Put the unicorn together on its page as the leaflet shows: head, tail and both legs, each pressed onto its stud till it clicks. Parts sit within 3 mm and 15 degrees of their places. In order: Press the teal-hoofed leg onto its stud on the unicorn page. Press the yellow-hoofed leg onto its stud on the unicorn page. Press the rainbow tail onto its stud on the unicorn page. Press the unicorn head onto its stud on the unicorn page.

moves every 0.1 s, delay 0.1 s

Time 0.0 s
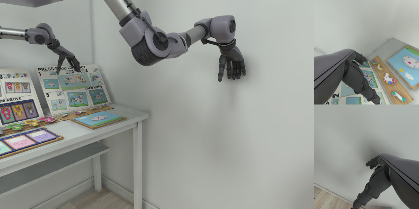C514 R574527477500600500566500575096t515488623i526605624m505606625r484606622l460602603e496498412 L380531547500600500434500425096t515512623i526395624m505394625r484394622l460398603e291476491

hold
B497496494
B490487480
B480474462
B471463446
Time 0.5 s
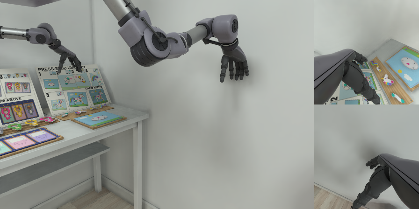C514 R576527468500600500568500573096t515488623i526605624m505606625r484606622l460602603e496498408 L384530544500600500432500427096t515512623i526395624m505394625r484394622l460398603e292476491

B467457437
B467457436
B470462442
B478472458
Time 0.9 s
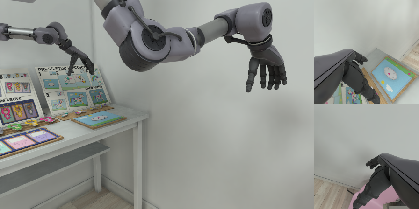C514 R582527421500600500579500562096t515488623i526605624m505606625r484606622l460602603e493498371 L404531525500600500421500438096t515512623i526395624m505394625r484394622l460398603e307476487

B488485477
hold
hold
hold
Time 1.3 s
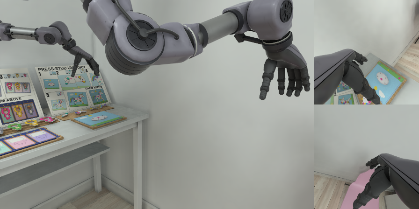C514 R582527396500600500583500555096t515488623i526605624m505606625r484606622l460602603e489498354 L413531515500600500417500445096t515512623i526395624m505394625r484394622l460398603e313476484

hold
hold
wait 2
R500503500 L500503500e500503500
R500510500e500510500 L500510500e500510500
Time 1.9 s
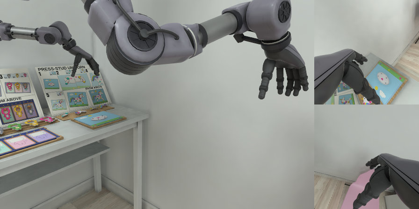C514 R582527397500600500583500555096t515488623i526605624m505606625r484606622l460602603e489498355 L413531515500600500417500445096t515512623i526395624m505394625r484394622l460398603e312476485

R500518500e500518500 L500517500e500518500
R500521500e500522500 L500521500e500521501
R500518500e500519500 L500518500e500518502
R500510500e500512500 L500511500e500511501
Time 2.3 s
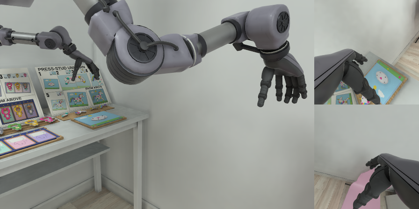C514 R582532397500600500583500555096t515488623i526605624m505606625r484606622l460602603e489504355 L413536515500600500417500445096t515512623i526395624m505394625r484394622l460398603e313482484

hold
hold
hold
Lm500502500
Lm500519499r501511501l500502501
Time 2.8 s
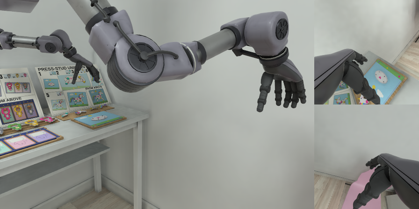C514 R582535397500600500583500555096t515488623i526605624m505606625r484606622l460602603e489507355 L413540515500600500417500445096t515512623i526395624m505394625r484394622l460398603e313485485

Lm500544485r504542494l505524507
Li500501500m500556462r505564467l511553495
Lm500543456r504553447l512561468
Lm500520467r501525456l508541453
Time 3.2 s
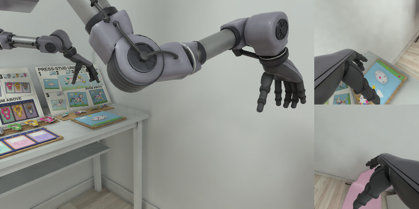C514 R582536397500600500583500555096t515488623i526605624m505606625r484606622l460602603e489507355 L413540515500600500417500445081t515512623i526395625m505437611r487435615l466423610e313485484

Lm500505486r500504477l502513464
Lm500502493r500501493l499499484
Li500501501m500500495r500500495l500499494
L492510506500501500500t500497501i499508501l500500496
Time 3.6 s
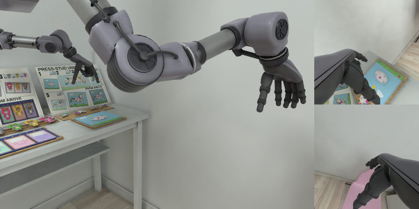C514 R582536397500600500583500555096t515488623i526605624m505606625r484606622l460602603e489507355 L413540515500600500417500445071t515512623i526396624m505457579r489460571l473463564e313485484

L479525514500502500500t500493501i499511501
L468536520500503500500t500490501i499513500
L466539520500504500500t500489501i499511496
L467540519499504500500t500490498i499511491
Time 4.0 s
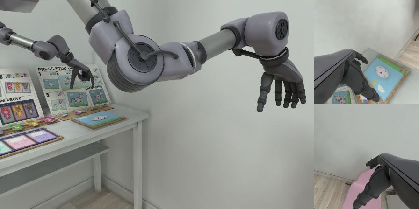C514 R582536397500600500583500555096t515488623i526605624m505606625r484606622l460602603e489507355 L406548520500600501415500447059t515506624i525407626m505457574r489460567l473463560e309471496

L468539520499503499500t500489493i499510487
L467539521500503500500t500489489i499509488
L467539521500503500500t500489486i499509493
L467540520500503500500t500490490i499510497
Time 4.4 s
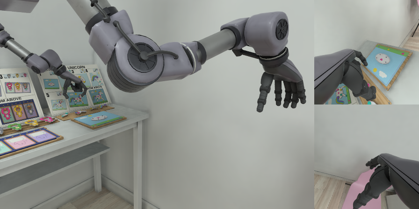C514 R582536397500600500583500555096t515488623i526605624m505606625r484606622l460602603e489507355 L392564528500600500413500451037t515491619i524421613m505457574r489460567l473463560e308469495

L467539521501503500500t500490494i499509499
L472537518501503500500t500490498
L479536514t500493498i499508497m500500499r500500498l500500499
L489526508500502500500t500500499i500501500m500500501r500500499l500499500
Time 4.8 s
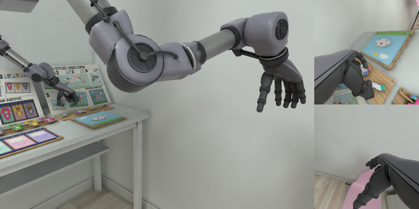C514 R582536397500600500583500555096t515488623i526605624m505606625r484606622l460602603e489507355 L379580536500600500411500455020t515479609i523432610m505457574r489460567l473463560e310478489

L496513503t500499500i500499500
Lt500499501m500500501
Lt501495499i500505498m500500498r500499499l500500499
Lt500499500i500499500m500500499r500500501l500501500
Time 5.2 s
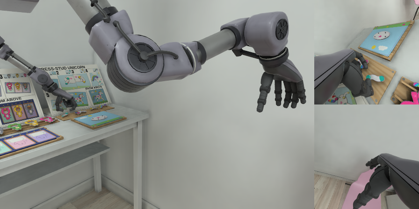C514 R582536397500600500583500555096t515488623i526605624m505606625r484606622l460602603e489507355 L376587539501600500410501457016t515476608i523433609m505457575r489460566l473462560e312482488

L500504500r500500501
L499509501m500500501
L499511501
L500510501
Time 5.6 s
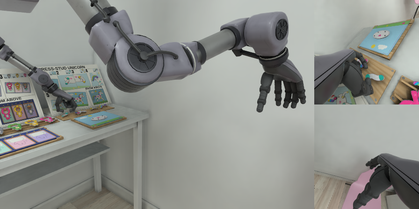C514 R582536397500600500583500555096t515488623i526605624m505606625r484606622l460602603e489507355 L376588539500600500410500457015t516474608i523433609m505457574r489460566l473463559e313484488

L500507501
L500503500
hold
hold
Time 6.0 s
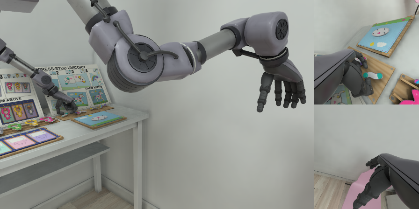C514 R582536397500600500583500555096t515488623i526605624m505606625r484606622l460602603e489507355 L376591539500600500410500457015t516475608i523432609m505457574r489460566l473463560e315486487

hold
Lt500496500i500503500
Lt500495500i500504500
Li500505500
Li500505500
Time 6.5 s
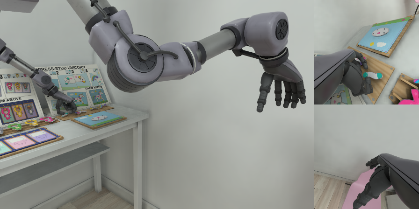C514 R582536397500600500583500555096t515488623i526605624m505606625r484606622l460602603e489507355 L376591539500600500410500457010t516471608i523435609m505457574r489460566l473463560e314486487

Lt500499500i500504500
Lt500499500i500505500
Lt500498500i500505500
Lt500497500i500505500
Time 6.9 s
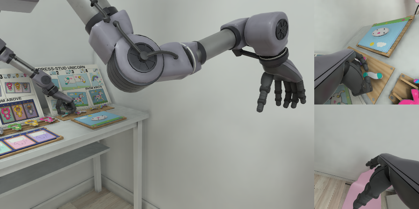C514 R582536397500600500583500555096t515488623i526605624m505606625r484606622l460602603e489507355 L376591539500600500410500457006t516469608i522441609m505457574r489460566l473463560e314486487

Lt500496500i500505500
Lt500501500i500501500
L500498500t500498498i500502498m500500499r500500499
L500495500t501495497i500504497m500500497r500500497l500500498
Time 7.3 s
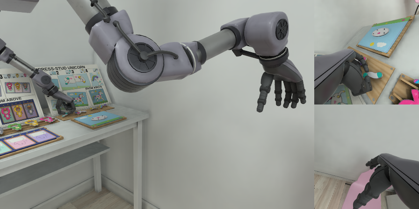C514 R582536397500600500583500555096t515488623i526605624m505606625r484606622l460602603e489507355 L376591539500600500410500457004t515469609i522444610m505457574r489460566l473463560e314486487

L500491500t501493497i500505497
L500489500m500500497r500500497l500500497
L500490500t501492498i499507497m500500497r500500497
L500495500t501493498i500506497m500500497l500500498
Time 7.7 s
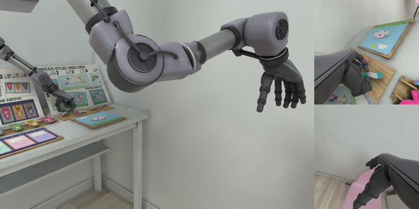C514 R582536397500600500583500555096t515488623i526605624m505606625r484606622l460602603e489507355 L376588539500600500410500457003t515468608i522443609m505456571r489460563l473463557e313483488

Lt501496499i500504498m500500497r500500497l500500498
Lt501496498m500500497r500500497l500500498
Lm500500497r500499498l500499498
Lm500499498
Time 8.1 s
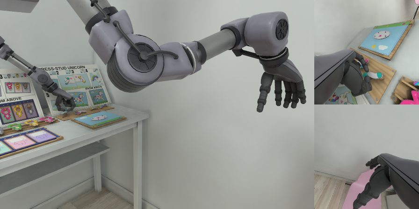C514 R582536397500600500583500555096t515488623i526605624m505606625r484606622l460602603e489507355 L376587539500600500410500457003t515468609i522443610m505456568r489460560l473463555e312482488

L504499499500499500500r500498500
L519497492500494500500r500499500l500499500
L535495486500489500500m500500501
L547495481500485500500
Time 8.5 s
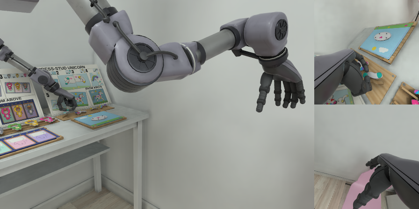C514 R582536397500600500583500555096t515488623i526605624m505606625r484606622l460602603e489507355 L380586537500600500412500452004t515468609i522443610m505456566r488458559l473462554e313484486

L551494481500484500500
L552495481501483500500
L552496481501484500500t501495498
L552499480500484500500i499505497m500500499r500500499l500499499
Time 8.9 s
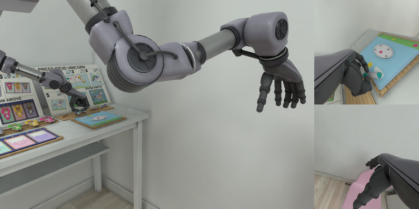C514 R582536397500600500583500555096t515488623i526605624m505606625r484606622l460602603e489507355 L398584530500600500423500436004t515468609i522443610m505456566r488458559l473461554e322501470

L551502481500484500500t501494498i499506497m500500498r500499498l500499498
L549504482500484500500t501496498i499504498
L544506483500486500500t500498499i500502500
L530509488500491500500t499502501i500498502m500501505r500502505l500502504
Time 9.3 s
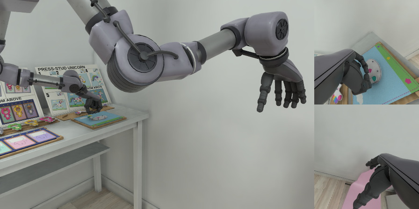C514 R582535397500600500583500555096t515488623i526605624m505606625r484606622l460602603e489507355 L419585523500600500440500420000t516463607i521449607m505456565r488458557l472460552e344516452

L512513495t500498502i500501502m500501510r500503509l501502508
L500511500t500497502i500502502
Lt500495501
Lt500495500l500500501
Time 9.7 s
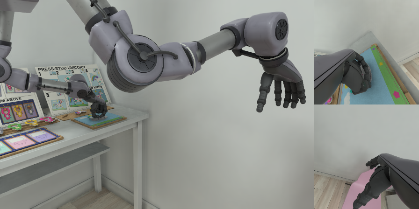C514 R582536397500600500583500555096t515488623i526605624m505606625r484606622l460602603e489507355 L426589519500600500447500415000t516462608i521449610m505457573r489460565l473462559e355519446

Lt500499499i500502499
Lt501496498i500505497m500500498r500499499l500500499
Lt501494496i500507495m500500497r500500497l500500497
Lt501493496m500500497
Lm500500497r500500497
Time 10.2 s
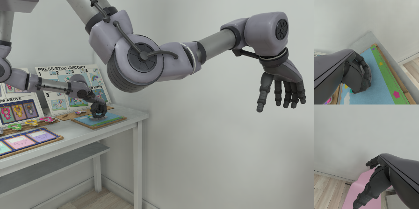C514 R582536397500600500583500555096t515488623i526605624m505606625r484606622l460602603e489507355 L426589519500600500447500415000t515460608i521451609m505457572r489460564l473462558e355519446

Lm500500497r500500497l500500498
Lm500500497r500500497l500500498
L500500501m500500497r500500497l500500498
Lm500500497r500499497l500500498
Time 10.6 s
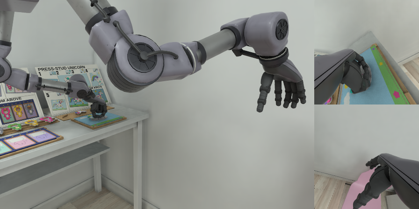C514 R582536397500600500583500555096t515488623i526605624m505606625r484606622l460602603e489507355 L426589519500600500447500416000t515459608i521451609m505457569r489460561l473462556e355519446

L497497501500498500500t502495498i500504497
L491490503500493500500t501502499i500497499m500500502r500500502l500500501
L482486507499487499500t500510501i501487501m500500506r500501506l500500504
L474490512496481496500t500515502i502482501m500500506r500501508l500500505
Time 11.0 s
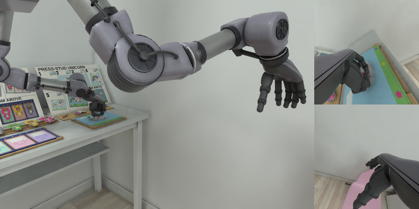C514 R582536397500600500583500555096t515488623i526605624m505606625r484606622l460602603e489507355 L424586520500600500452500412000t515460607i521449608m505457568r489460559l473462555e354519446

L470498513493478493500t500513501m500500505l500500504
L473505512492481491500
L481506508493486491500
L490504504
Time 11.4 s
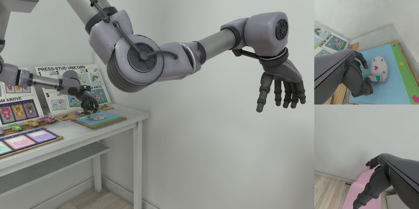C514 R582536397500600500583500555096t515488623i526605624m505606625r484606622l460602603e489507355 L414586525510599493475495403014t515474609i523433610m505457574r489460566l473462559e344516452

hold
L501500500500500500500
L501500500
L500502500
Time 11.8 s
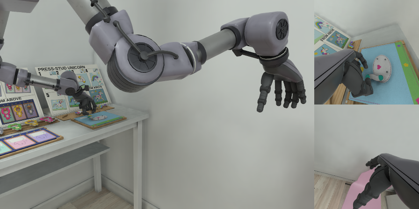C514 R582536397500600500583500555096t515488623i526605624m505606625r484606622l460602603e489507355 L412587525515598490481493402015t515475608i523432610m505457574r489460566l473462559e341515454

L500507500501500499500
L500511499501500498500
L500511499
L500508500
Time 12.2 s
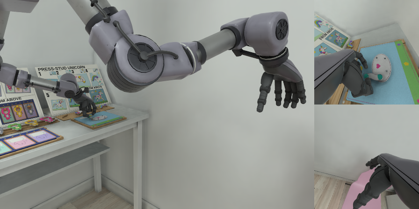C514 R582536397500600500583500555096t515488623i526605624m505606625r484606622l460602603e489507355 L412590525517598491481494402015t515475608i523432610m505457574r489460566l473462559e342515454

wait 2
L500500500
hold
Lt500497500i500503500
L500500500t500495500i499505500
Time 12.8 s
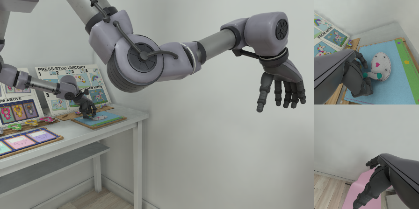C514 R582536397500600500583500555096t515488623i526605624m505606625r484606622l460602603e489507355 L412591525517598491481494402015t515475608i523432610m505457574r489460566l473462559e343515453

hold
Li499505500
Li499505500
Lt500499500i499505500
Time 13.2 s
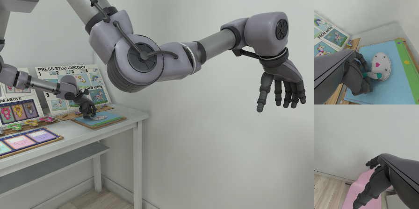C514 R582536397500600500583500555096t515488623i526605624m505606625r484606622l460602603e489507355 L412591525517598491481494402008t515470608i522437610m505457574r489460566l473462559e343515453

Lt500498500i500505500
Lt500497500i500505500
Lt500496500i500505500
Lt500500499i500501499
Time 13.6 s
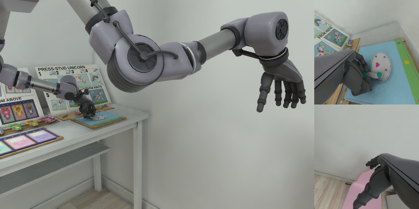C514 R582536397500600500583500555096t515488623i526605624m505606625r484606622l460602603e489507355 L412591525517598491481494402003t515468609i522443610m505457574r489460566l473462559e343515453

Lt501497498i500503497m500500499r500500499l500500499
Lt501494497i500506496m500500497r500500497l500500497
L500499500t501493497i499506496
L500496500t501492497i499507496m500500497r500500497
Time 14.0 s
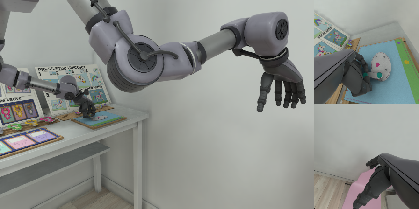C514 R582536397500600500583500555096t515488623i526605624m505606625r484606622l460602603e489507355 L412591525517598491481494402003t515469608i522444610m505457573r489460565l473462558e343515453

L500492500m500500497r500500497l500500498
L500489500m500500497r500500497l500500498
L500489500m500500497r500500497l500500498
Lm500500497r500500497l500500498
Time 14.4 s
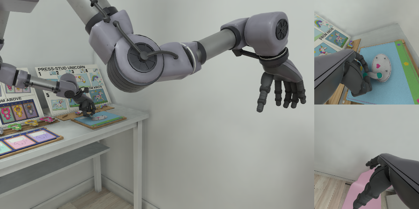C514 R582536397500600500583500555096t515488623i526605624m505606625r484606622l460602603e489507355 L412589525517598491481494402003t515469609i522444610m505457569r489460562l473462556e341515453

L500498500
Lm500500497r500499497l500499498
hold
L503499499501502501500
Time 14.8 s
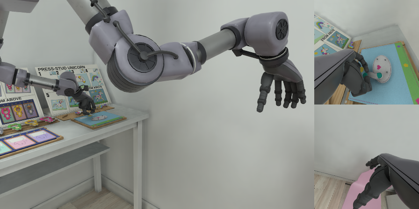C514 R582536397500600500583500555096t515488623i526605624m505606625r484606622l460602603e489507355 L412587525517598491481494402003t515469609i522444610m505457566r489460559l473462554e341515454

L509495496504506505500m500499498r500499499l500499499
L515492493506510509500
L518492492506511510500
L519494492506512509500m500499499r500498499l500499499
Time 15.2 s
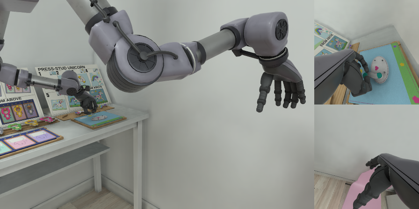C514 R582536397500600500583500555096t515488623i526605624m505606625r484606622l460602603e489507355 L415585524510599494474497404004t515469609i522444610m505456563r488459556l473461552e344516451

L519498492504514506500
L519503491502515503500
L517507492500514501500
L513509494499510500500
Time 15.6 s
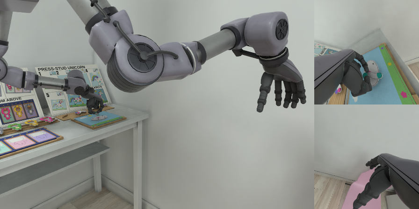C514 R582536397500600500583500555096t515488623i526605624m505606625r484606622l460602603e489507355 L423584521500600500456500410004t515469609i522444610m505455562r488457555l472460551e352519446

L507512497
L502512499
L500508499500501500500
hold
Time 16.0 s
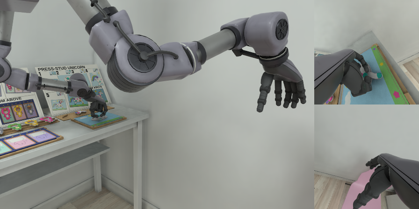C514 R582536397500600500583500555096t515488623i526605624m505606625r484606622l460602603e489507355 L426589519500600499448499415004t515469609i522444610m505455562r488457555l472460551e355519446

L500500500
hold
L499500500500499500500
hold
L500502500500499500500
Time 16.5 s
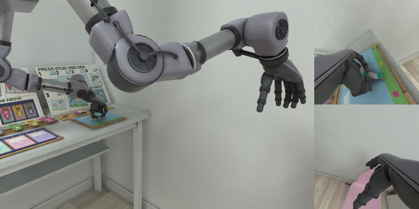C514 R582536397500600500583500555096t515488623i526605624m505606625r484606622l460602603e489507355 L426589519500600499448499415004t515469609i522444610m505455562r488457555l472460551e355519446

L500503500500499500500
L500504500
hold
hold
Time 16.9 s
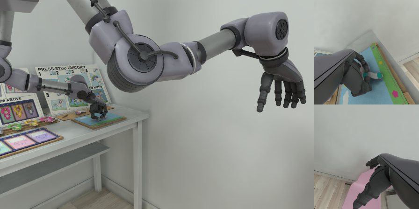C514 R582536397500600500583500555096t515488623i526605624m505606625r484606622l460602603e489507355 L426590519500600499449499414004t515469609i522444610m505455562r488457555l472460551e356520446

hold
L500501500
L500503500
L501503500
L500503500
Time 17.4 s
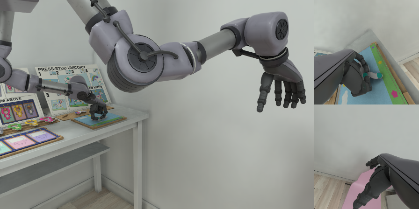C514 R582536397500600500583500555096t515488623i526605624m505606625r484606622l460602603e489507355 L426591519500600499449499414004t515469609i522444610m505455562r488457555l472460551e356520446

L500503501
hold
L500500500
L500498500
L500497500t503491497i500507497
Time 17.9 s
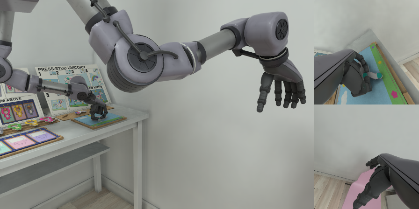C514 R582536397500600500583500555096t515488623i526605624m505606625r484606622l460602603e489507355 L426591519500600499449499414004t515469608i522444609m505455562r488457555l472460551e356520446

hold
hold
hold
L500501500t501496498i499504498
L500502500t500500499i500500499
